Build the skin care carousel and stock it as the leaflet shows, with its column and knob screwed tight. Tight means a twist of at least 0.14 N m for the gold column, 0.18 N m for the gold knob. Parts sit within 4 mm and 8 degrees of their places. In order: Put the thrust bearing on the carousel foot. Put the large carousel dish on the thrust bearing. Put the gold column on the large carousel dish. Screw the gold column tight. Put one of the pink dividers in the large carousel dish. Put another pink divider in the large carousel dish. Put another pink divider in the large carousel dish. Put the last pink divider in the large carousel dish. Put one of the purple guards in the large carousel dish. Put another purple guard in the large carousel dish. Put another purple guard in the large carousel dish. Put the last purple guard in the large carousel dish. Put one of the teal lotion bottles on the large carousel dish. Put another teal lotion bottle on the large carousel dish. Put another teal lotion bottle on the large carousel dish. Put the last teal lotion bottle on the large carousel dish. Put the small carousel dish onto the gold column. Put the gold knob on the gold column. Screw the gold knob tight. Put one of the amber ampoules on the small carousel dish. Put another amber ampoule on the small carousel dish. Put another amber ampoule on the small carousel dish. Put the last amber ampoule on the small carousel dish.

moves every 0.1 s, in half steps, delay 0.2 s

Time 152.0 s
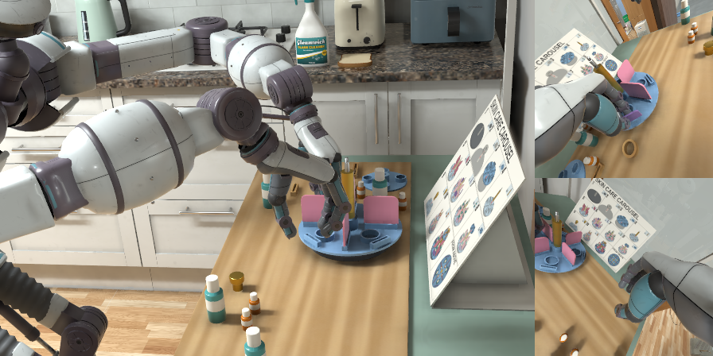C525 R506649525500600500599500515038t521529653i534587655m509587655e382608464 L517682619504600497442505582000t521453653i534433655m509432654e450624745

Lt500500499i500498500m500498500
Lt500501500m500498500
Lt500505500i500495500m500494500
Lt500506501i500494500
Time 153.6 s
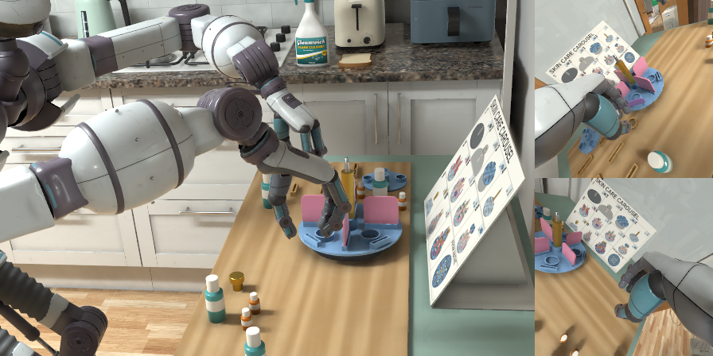C525 R506649525500600500599500515038t521529653i534587655m509587655e382608464 L505669637506600497421507561014t521460653i534425655m509425654e438617759

L446520584501462502500
L447528581503464501500
L452534571503466501500
L460538558501472502500
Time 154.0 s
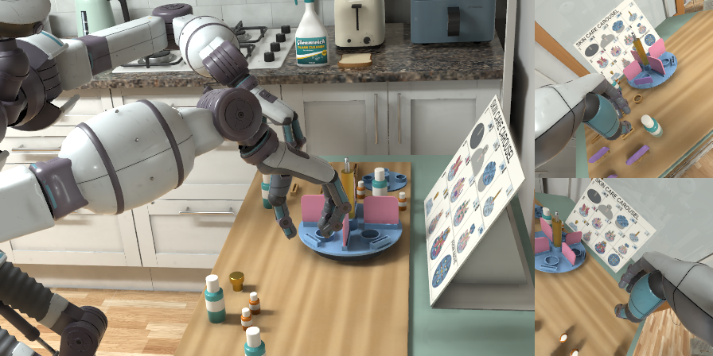C525 R506649525500600500599500515038t521529653i534587655m509587655e382608464 L495671652507600498408507540014t521460653i534425655m509425654e425619772

L473538541501480502500
L483538525503488501500e485506511
L493528511e497500503
L497514505502498499500
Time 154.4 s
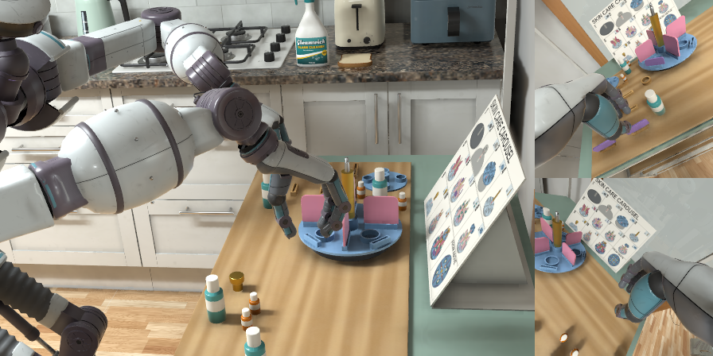C525 R506649525500600500599500515038t521529653i534587655m509587655e382608464 L486679665507600499402507519014t521460653i534425655m509425654e415622779

hold
hold
hold
hold
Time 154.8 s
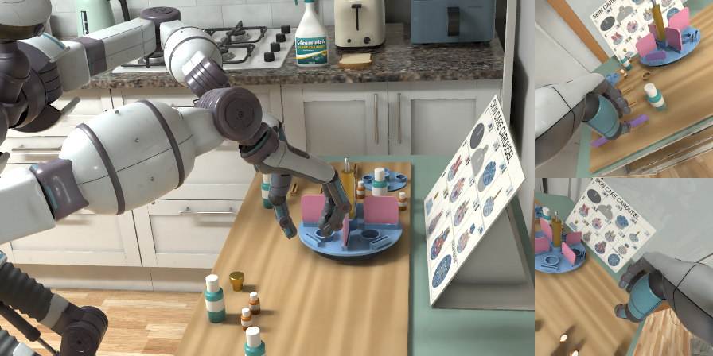C525 R506649525500600500599500515038t521529653i534587655m509587655e382609464 L485682666507600500402507517014t521460653i534425655m509425654e414622779

L501518497499500503500
L499536496
L499540496
L499532498
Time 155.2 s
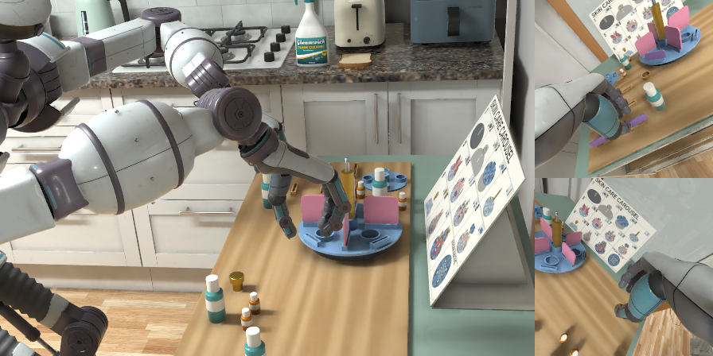C525 R506649525500600500599500515038t521529653i534587655m509587655e382609464 L485684665506600500402506517014t521460653i534425655m509425654e414622779

L500518500
hold
hold
Lt500499500i500502500m500502500
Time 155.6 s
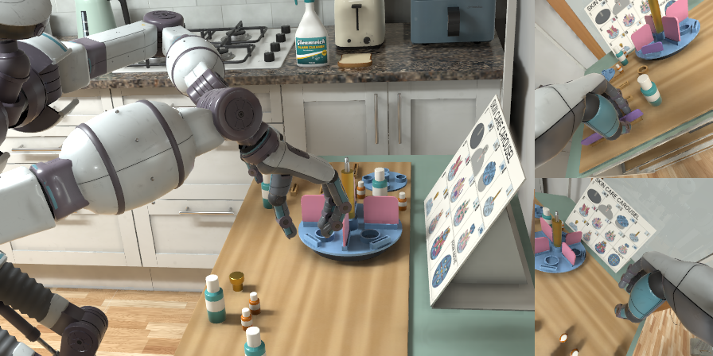C525 R506649525500600500599500515038t521529653i534587655m509587655e382609464 L485690665506600500402506517014t521460653i534425655m509425654e415625779

Lt500496500i500506500m500505500
hold
Li500506500m500505500
Lt500497501i500506500m500505500
Lt500497501i500505500m500505500
